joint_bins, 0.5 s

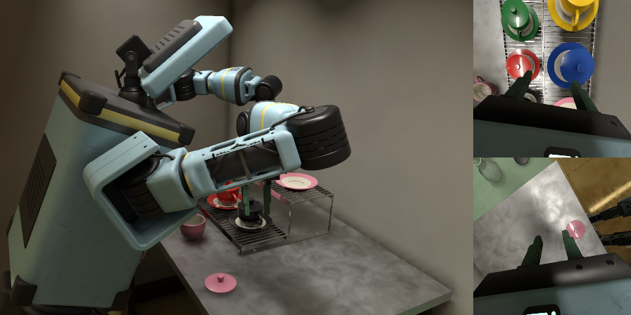R joints 142 39 -107 130 113 -97 15, 333 -208 222, -11 -32 -94, -94 34 -1, 40. L joints 132 20 -100 79 93 -103 -49, 572 166 262, 9 32 -94, 97 -24 1, 76. Torso joints 435. Base. Camera -167 -974 666, 47 82 -32, 87 -49 3

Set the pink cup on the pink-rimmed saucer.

128 128 128 128 128 128 128 92 119 134 127 204 147 135 242 231 128 128 128 128
